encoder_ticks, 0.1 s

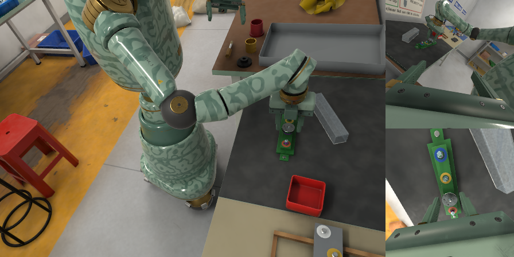R joints 50 43 -45 84 96 -116 -15, 510 -334 44, 0 0 -100, 98 -17 -1, 47. L joints 53 62 -75 132 121 -24 147, 334 48 199, 7 -96 -28, -94 -15 31, 110. Torso joints 346. Base. Camera 398 -884 682, -20 64 -74, 98 10 -18
2614,2541,1539,3008,3145,723,1881,47,2656,2753,1196,3547,3424,1771,3722,110,346,0,0,2048

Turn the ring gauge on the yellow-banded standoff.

2607,2541,1546,3016,3139,720,1589,47,2657,2753,1196,3548,3424,1772,3723,110,346,0,0,2048
